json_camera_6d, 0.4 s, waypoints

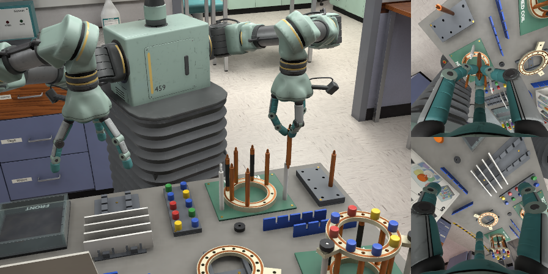R -227 35 934, 3 88 47, 85 -27 46, 142, tips 0 -82 147, 71 41 147, -71 41 147. L 203 -16 1097, 4 89 46, 27 43 -86, 6, tips 0 11 145, 10 -5 145, -10 -5 145. Base. Camera 730, -3 -88 -47
{"right": {"position": [-0.227, 0.035, 0.934], "rotation": [-0.532, -0.380, 0.757, 0.846, -0.275, 0.456], "gripper": 0.142, "thumb": [0.000, -0.082, 0.147], "index": [0.071, 0.041, 0.147], "middle": [-0.071, 0.041, 0.147]}, "left": {"position": [0.203, -0.016, 1.097], "rotation": [0.963, -0.159, 0.216, 0.265, 0.435, -0.861], "gripper": 0.006, "thumb": [0.000, 0.011, 0.145], "index": [0.010, -0.005, 0.145], "middle": [-0.010, -0.005, 0.145]}, "base": [0.000, 0.000, 0.000]}

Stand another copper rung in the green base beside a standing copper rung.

{"right": {"position": [-0.226, 0.035, 0.934], "rotation": [-0.531, -0.379, 0.758, 0.846, -0.274, 0.457], "gripper": 0.142, "thumb": [0.000, -0.082, 0.147], "index": [0.071, 0.041, 0.147], "middle": [-0.071, 0.041, 0.147]}, "left": {"position": [0.155, 0.053, 1.124], "rotation": [0.970, -0.140, 0.201, 0.243, 0.444, -0.862], "gripper": 0.007, "thumb": [0.000, -0.006, 0.135], "index": [-0.013, 0.007, 0.129], "middle": [0.013, 0.008, 0.129]}, "base": [-0.001, 0.000, 0.000]}
